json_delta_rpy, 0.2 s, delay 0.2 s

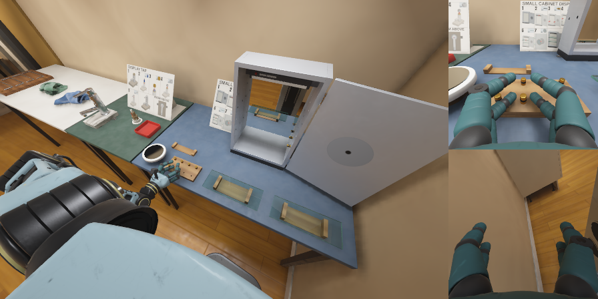R -77 -239 616, -89 -22 -40, -1 89 -46, 112, tips 19 -66 131, 19 66 131, -19 66 131, -19 -66 131. L 364 470 852, 98 8 -17, 9 -100 0, 22, tips 19 19 131, 19 -19 131, -19 -19 131, -19 19 131. Base. Camera 118 41 1478, 57 32 -76, 50 -87 0

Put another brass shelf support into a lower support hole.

{"left": {"position": {"x": 0.5, "y": -1.3, "z": 0.2}}}
